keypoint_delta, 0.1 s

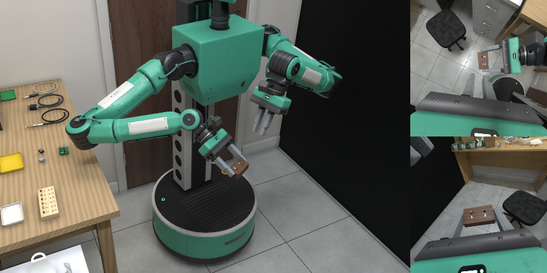R 125 795 982, 71 53 -45, -53 -1 -85, 70. L 188 671 1008, -27 93 -25, -68 0 73, 18. Camera 906, 2 57 82, 100 -3 0

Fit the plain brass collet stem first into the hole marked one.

R481499489485500461477500492 L500500500500500500500500500
